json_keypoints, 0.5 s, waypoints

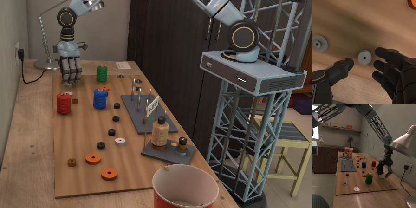R 704 -433 57, 0 1 -100, -8 100 1, 43, tips 0 -35 176, 30 31 178, 0 31 178, -30 31 178. Camera 1171 1009 623, -52 -75 -41, -85 52 11
{"arm": {"points": [703.6, -433.6, 177.4, 706.3, -464.1, 57.2, 701.4, -401.6, 57.6], "thumb": [0.0, -34.5, 176.2], "index": [30.3, 31.5, 177.7], "middle": [0.0, 31.5, 177.7], "ring": [-30.3, 31.5, 177.7]}}

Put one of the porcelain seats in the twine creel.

{"arm": {"points": [702.5, -433.0, 148.9, 705.3, -463.5, 28.7, 700.4, -400.9, 29.1], "thumb": [0.0, -34.4, 176.3], "index": [30.3, 31.8, 177.6], "middle": [0.0, 31.8, 177.6], "ring": [-30.3, 31.8, 177.6]}}
